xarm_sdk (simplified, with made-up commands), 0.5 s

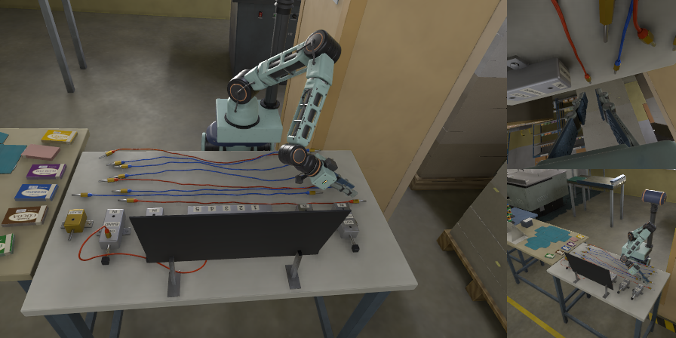R 449 338 1001, -1 82 -57, -100 -2 -1, 22. Base. Camera 1202 -153 1809, -72 14 -68, 11 99 9
arm.set_servo_cartesian([448.9, 337.8, 1001.1, -179.4, 55.4, -88.6])
arm.set_gripper_position(135)
base.move(0.0, 0.0, 0.0)

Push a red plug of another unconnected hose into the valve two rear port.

arm.set_servo_cartesian([449.5, 349.5, 972.6, -180.2, 55.6, -88.9])
base.move(0.0, 0.1, 0.0)
